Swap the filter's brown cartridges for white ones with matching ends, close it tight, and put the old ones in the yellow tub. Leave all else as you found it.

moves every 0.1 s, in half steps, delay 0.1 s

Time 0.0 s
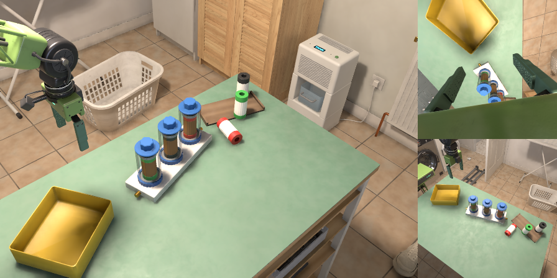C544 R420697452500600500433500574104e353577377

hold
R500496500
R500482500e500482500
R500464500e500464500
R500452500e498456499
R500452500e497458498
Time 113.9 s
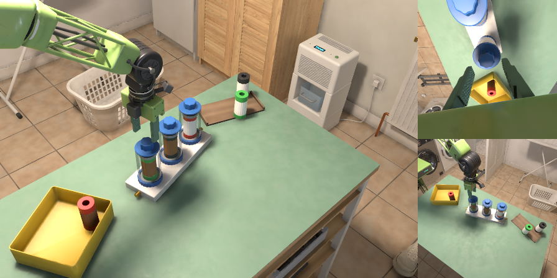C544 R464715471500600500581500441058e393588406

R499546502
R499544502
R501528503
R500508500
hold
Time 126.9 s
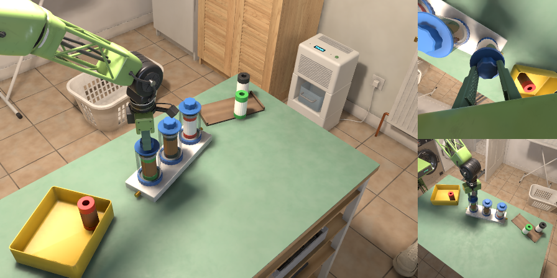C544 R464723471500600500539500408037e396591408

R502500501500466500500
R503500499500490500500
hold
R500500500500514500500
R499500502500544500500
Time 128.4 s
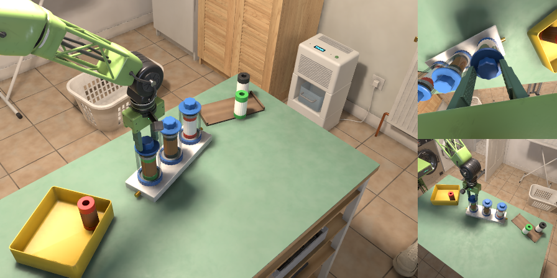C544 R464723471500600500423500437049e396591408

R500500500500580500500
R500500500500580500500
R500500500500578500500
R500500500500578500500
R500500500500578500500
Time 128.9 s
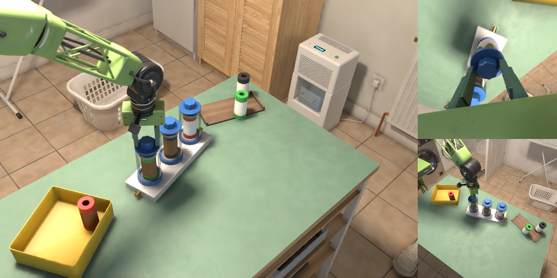C544 R464723471500600500400500508049e396591408

R500500500500578500500
R500500500500578500500
R500500500500578500500
R500500500500580500500
R500500500500580500500
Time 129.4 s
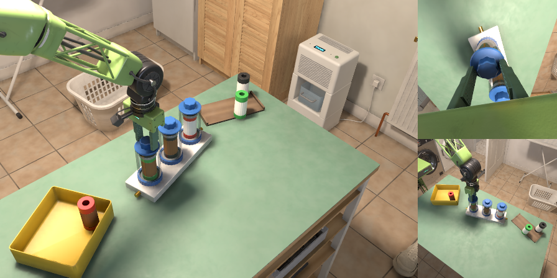C544 R464723471500600500433500574049e396591408

R500500500500578500500
R500500500500578500500
R500500500500578500500
R500500500500578500500
R500500500500578500500
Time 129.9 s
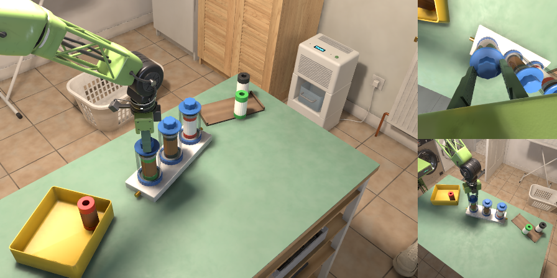C544 R464723471500600499503501600049e396591408

R500500500500580500500
R500500500500580500500
R500500500500578500500
R500500500500556500500
R500500500500524500500
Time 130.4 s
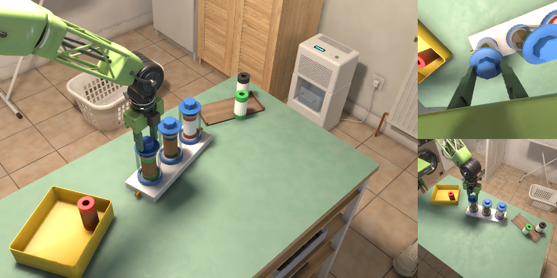C544 R464723471500600500569501572049e396591408

hold
R500500500500500500481
hold
hold
hold
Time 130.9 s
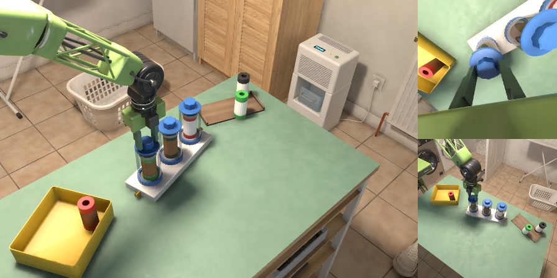C544 R464723471499600499573501568036e396591408

hold
hold
R500498500501466498500
R500498500501432498490
R500498500500422500500
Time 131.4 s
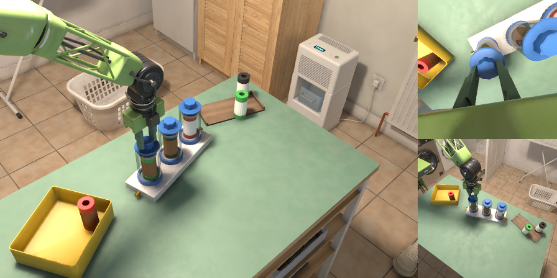C544 R464723471500600499554501584036e396591408

R500498500500422500500
R500498500502422501500
R500498500502422501500
R500498500502420501500
R500498500502420501500
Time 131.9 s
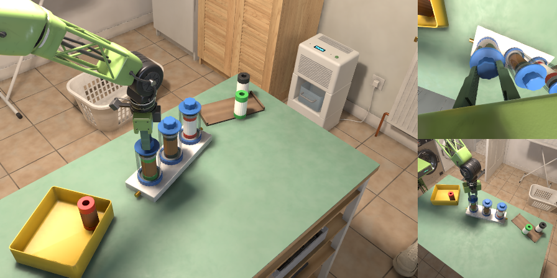C544 R464723471500600500481501598036e396591408

R500498500502422501500
R500498500500422500500
R500498500500422500500
R500498500500422500500
R500498500500420500500
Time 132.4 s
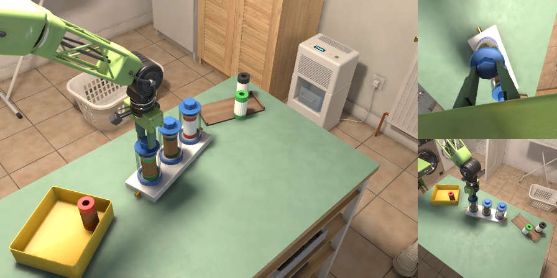C544 R464723471500600500419500558036e395591408

R501498498499420502500
R501498498499422502500
R501498498499422502500
R500498500499422502500
R501498498499422502500
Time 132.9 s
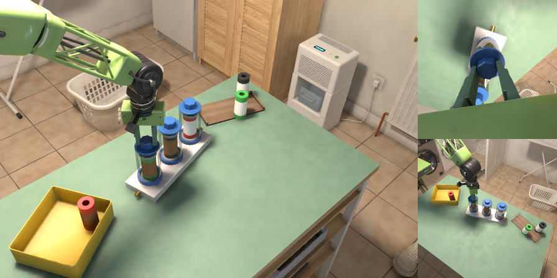C544 R464723471500600500401500486036e395591408

R501498498499420502500
R501498498499420502500
R501498498499422502500
R501498498500422500500
R501498498500422500500
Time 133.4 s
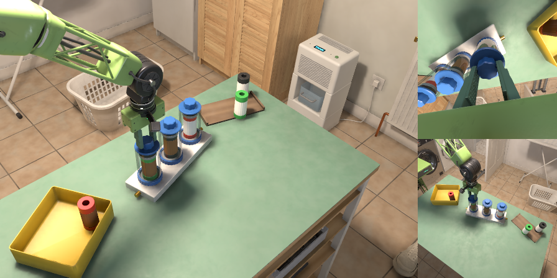C544 R464723471500600500438500421036e395591408

R503498499500422500500
R503498499500420500500
R503498499500420500500
R503498499500422500500
R503498499500422500500
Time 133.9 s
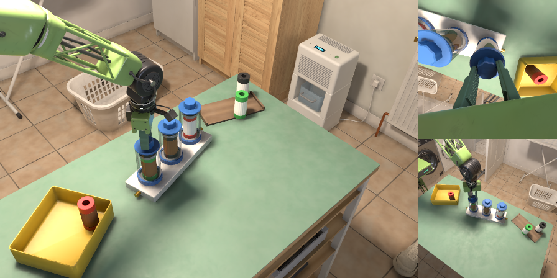C544 R464723471500600500510500400036e396591408

R503498499500422500500
R503498499500434500513
R503498499500464500500
hold
hold
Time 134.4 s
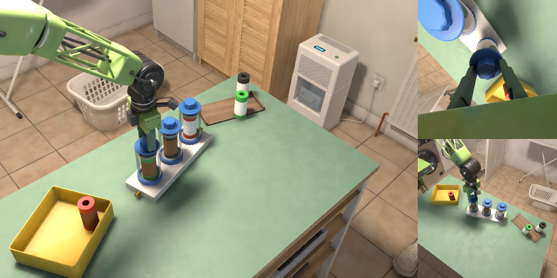C544 R464722471500600500553500415049e396591408

R499500502500514500500
R499500502500544500500
R500500500498570499500
R501500498498578499500
R500500500500578500500
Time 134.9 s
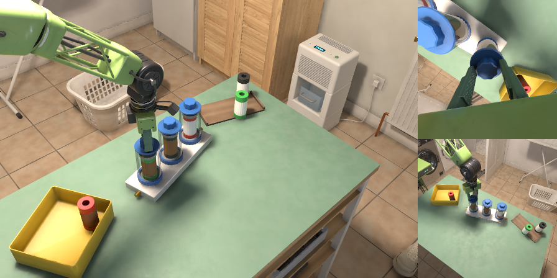C544 R464722471500600500510499401049e395591408

R500500500500578500500
R500500500500580500500
R500500500500580500500
R500500500500578500500
R500500500500578500500
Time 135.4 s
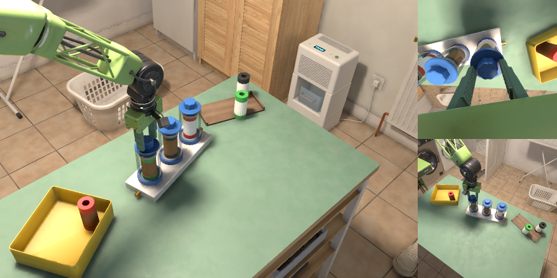C544 R464722471500600500439500421049e396591408

R500500500500578500500
R500500500500578500500
R500500500500578500500
R500500500500578500500
R500500500500580500500
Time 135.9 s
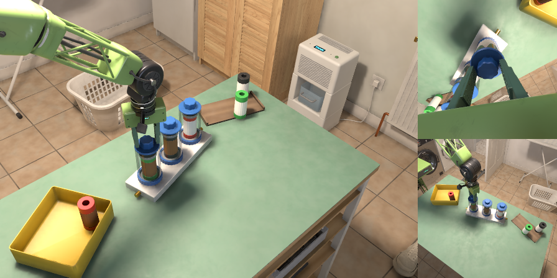C544 R464723471500600500401500485049e396591408

R500500500500580500500
R500500500500578500500
R500500500500578500500
R500500500500578500500
R500500500500578500500
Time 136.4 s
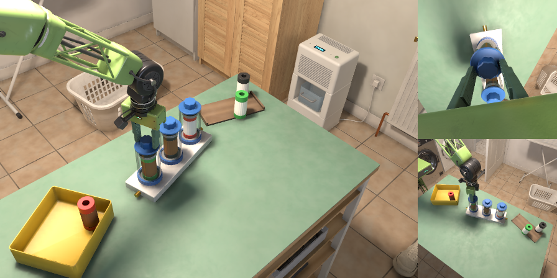C544 R464723471500600500423500563049e396591408

R500500500500578500500
R500500500500580500500
R500500500500580500500
R500500500500578500500
R500500500500578500500
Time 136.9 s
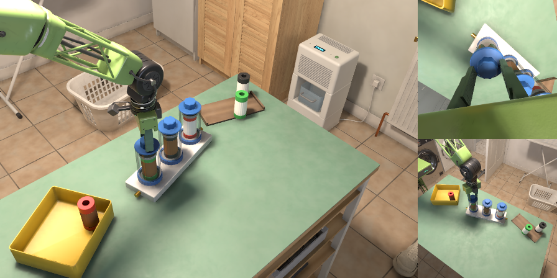C544 R464723471500600500480500598049e396591408

R500500500500578500500
R500500500500578500500
R500500500500578500500
R500500500500578500500
R500500500500578500500
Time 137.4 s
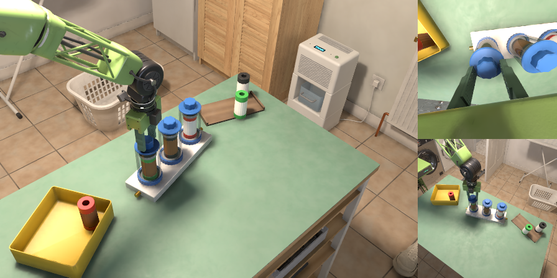C544 R464723471500600500559500581049e396591408

R500500500500558500500
R500500500500526500500
hold
R500500500500500500481
hold
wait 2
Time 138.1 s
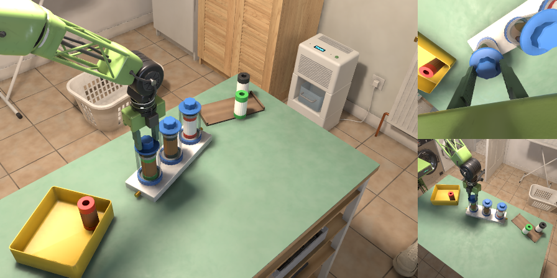C544 R464723471500600500574500568049e396591408

hold
hold
hold
hold
R500498500500468500500
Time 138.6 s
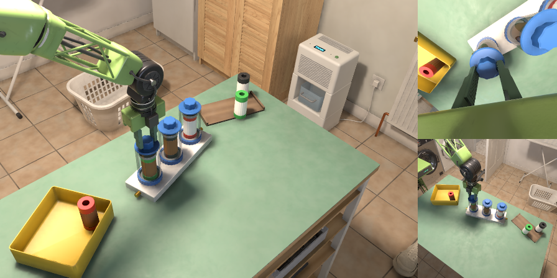C544 R464723471500600500574500568038e396591408

R500498500500438500500
R500496500500428500500
R500496500500428500500
R500494500500428500500
R500494500500428500500
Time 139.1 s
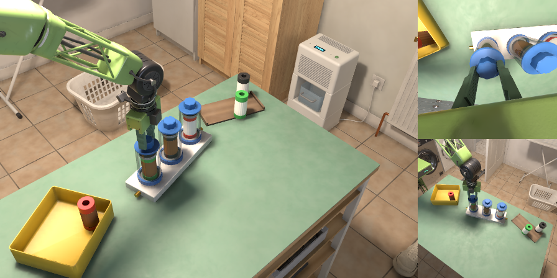C544 R464723471500600500524500597038e395591408

R500494500500426500500
R500494500500422500500
R500494500500422500500
R500494500500422500500
R500494500500422500500
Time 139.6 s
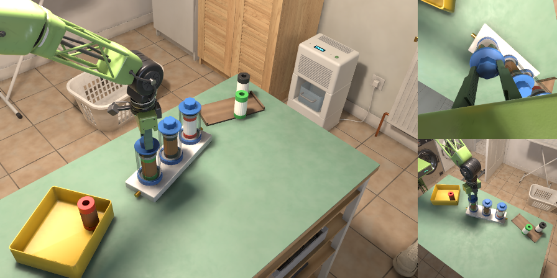C544 R464722471500600500453500588038e395591408

R500494500500422500500
R500494500500422500500
R500494500500422500500
R501492498500422500500
R501492498500420500500
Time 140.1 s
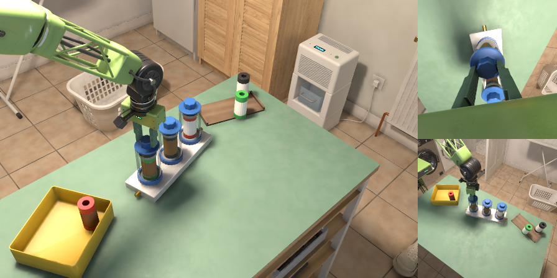C544 R464722471500600500403500524038e395591408

R501494498500420500500
R501494498500422500500
R501492498500422500500
R501492498500422500500
R501492498500422500500
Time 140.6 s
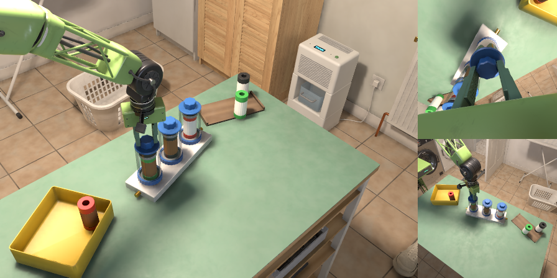C544 R464722471500600500410500457038e395590408

R501492498500422500500
R501492498500422500500
R501492498500422500500
R503492499500422500500
R503492499500422500500
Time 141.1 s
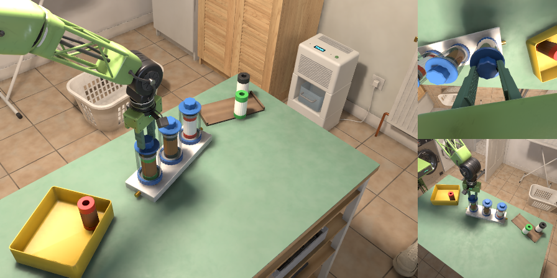C544 R464722471500600500464500407038e395590408

R503492499500422500500
R503492499500422500500
R503492499500422500500
R503494499500422500500
R500500500500446500500
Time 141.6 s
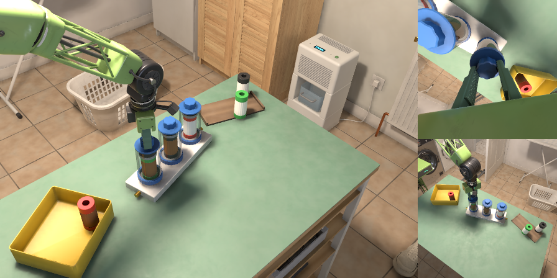C544 R464721471500600500537500407038e395590407

R500500500498478499500
R500500500
hold
R500498500
R500466500500500500500
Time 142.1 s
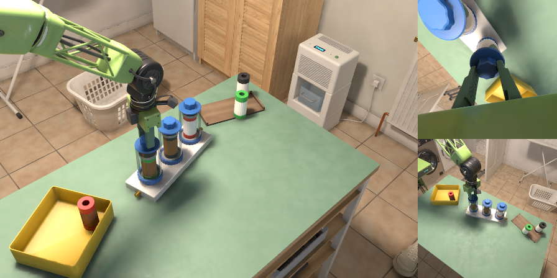C544 R464721471500600500553500415038e395590408

R500418500
R498390499
R500386500
R496392507500498500500
R487394513500496500500
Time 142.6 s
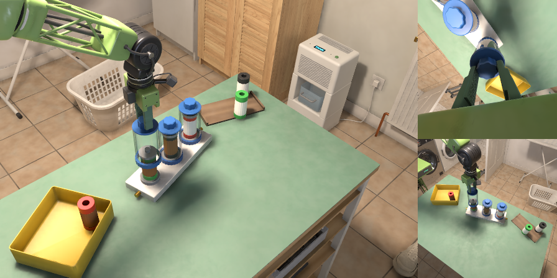C544 R464694471500600500553500415038e387582400

R468418534500494500500
R445450557500490500500
R431490572500490500500
R430522573500494500500
R439554563500494500500
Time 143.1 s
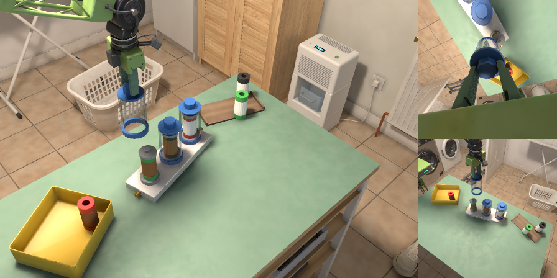C544 R451684484500600500559500419038e378580406

R452578550
R469592532502496501500
R484600516502496501500
R495606504500496500500
R498608499500496500500
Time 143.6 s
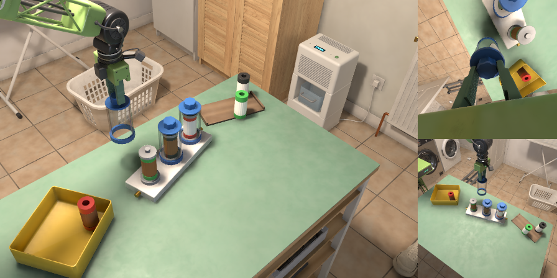C544 R441708494500600500562500422038e380587417

R498596499500496500500
R500576500
R500554500500498500500
R501540498
R499522497
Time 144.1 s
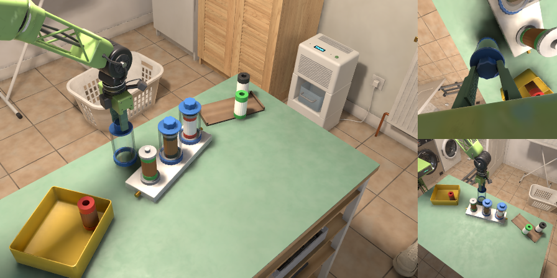C544 R441731494500600500565500424038e385595424

R500506500
hold
R500500500
R498500499500500500514
R500500500
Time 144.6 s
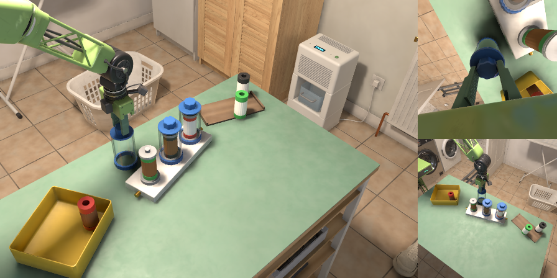C544 R441732494500600500565500424038e386596424

hold
hold
hold
hold
R503458495500504500500
R511422488500506500482
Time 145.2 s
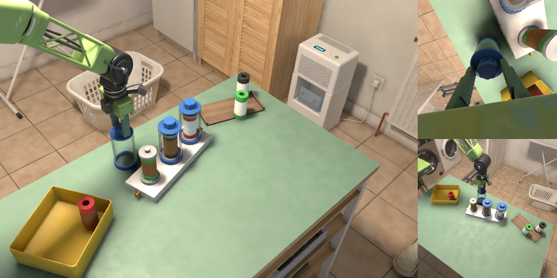C544 R441731494500600499564500423052e385594423

R534434463500508500500
R560474442500512500500
R572496428500514500500
R569498426500512500500
R565516435500510500500
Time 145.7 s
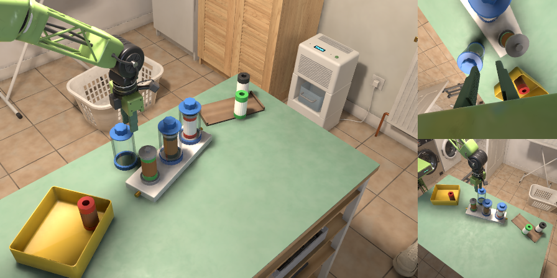C544 R454719480500600500556500417034e390589411

R555528446500508500500
R531518468
R508506491498502499500
hold
hold
